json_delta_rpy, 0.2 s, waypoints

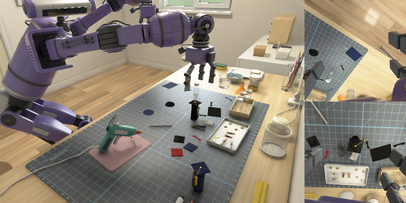R 742 -450 175, 0 0 -100, 82 57 0, 124. L 604 -8 303, 0 0 -100, 0 100 0, 128. Camera 416 -1229 536, 15 87 -47, 98 -18 -2

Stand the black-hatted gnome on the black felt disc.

{"right": {"position": {"x": 0.1, "y": 0.2, "z": -8.0}, "rotation": {"roll": 0.2, "pitch": -0.4, "yaw": 0.0}, "grip": 0.70}, "left": {"position": {"x": -0.1, "y": -0.1, "z": 0.1}}}
